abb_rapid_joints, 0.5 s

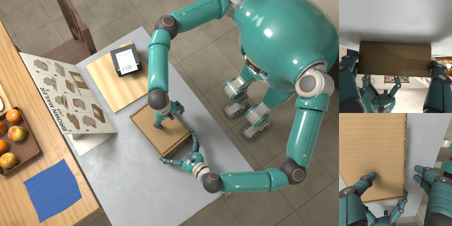R joints 130 35 -83 64 -71 95 51, 573 -8 872, -12 0 -99, -99 -12 12, 84, tips 0 -52 145, 12 48 147, -12 48 147. L joints 76 57 -33 81 -60 63 26, 612 98 824, 8 -89 -45, 100 9 0, 126, tips 0 81 141, 12 -83 141, -12 -85 140. Torso joints 326. Base. Camera 727 392 2018, -13 -34 -93, -83 55 -8
T_ROB_R: MoveAbsJ [130.3,35.3,-83.3,64.3,-71.4,94.7,50.7], vmax, fine, tool0;
T_ROB_R: g_MoveTo 83.6;
T_ROB_R: Set_thumb [0.0,-52.5,145.2];
T_ROB_R: Set_index [11.5,48.4,147.0];
T_ROB_R: Set_middle [-11.5,48.1,146.9];
T_ROB_L: MoveAbsJ [76.0,56.7,-33.1,80.8,-60.0,63.0,26.4], vmax, fine, tool0;
T_ROB_L: g_MoveTo 126.1;
T_ROB_L: Set_thumb [0.0,81.4,141.3];
T_ROB_L: Set_index [11.5,-82.9,141.0];
T_ROB_L: Set_middle [-11.5,-85.0,139.7];
Set_torso [325.9];
Set_base [0.0,0.0,0.0];

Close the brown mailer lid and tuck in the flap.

T_ROB_R: MoveAbsJ [132.8,35.5,-82.9,62.5,-70.0,98.4,52.2], vmax, fine, tool0;
T_ROB_R: g_MoveTo 49.7;
T_ROB_R: Set_thumb [0.0,-34.8,145.5];
T_ROB_R: Set_index [11.5,29.2,147.0];
T_ROB_R: Set_middle [-11.5,28.9,146.9];
T_ROB_L: MoveAbsJ [76.2,56.4,-33.3,80.3,-60.3,62.7,26.4], vmax, fine, tool0;
T_ROB_L: Set_thumb [0.0,85.8,138.3];
T_ROB_L: Set_index [11.5,-86.3,138.3];
T_ROB_L: Set_middle [-11.5,-88.6,136.6];
Set_base [0.0,0.1,0.0];
